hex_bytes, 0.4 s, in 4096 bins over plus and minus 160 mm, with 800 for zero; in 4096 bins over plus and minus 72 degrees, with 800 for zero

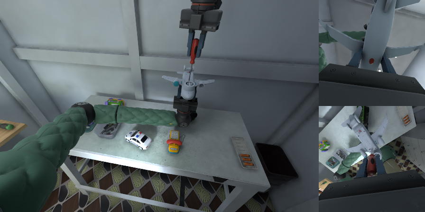R 121 143 466, -1 100 2, 86 2 -52, 22. L 123 289 487, 0 -100 0, -99 0 16, 51. Base. Head 9 39. Camera 684, 0 64 77, 100 0 0

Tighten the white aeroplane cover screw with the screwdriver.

7FC8178008007FAD8EFFF8077FD7FC8008008009FC800800800800800
